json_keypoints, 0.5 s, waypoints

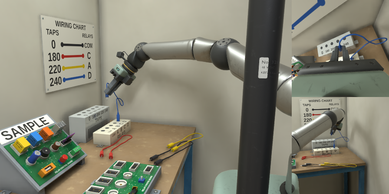R 454 679 172, -16 65 -75, 92 -17 -35, 11. Base. Camera -525 201 343, 94 30 -18, 30 -95 0
{"arm": {"points": [473.3, 601.6, 261.8, 439.5, 681.7, 177.7, 468.5, 676.4, 166.8]}, "base": [0.0, 0.0, 0.000]}

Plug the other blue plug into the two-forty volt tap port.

{"arm": {"points": [468.2, 638.8, 226.8, 450.7, 730.6, 151.0, 470.8, 732.2, 150.9]}, "base": [0.1, 0.0, 0.000]}
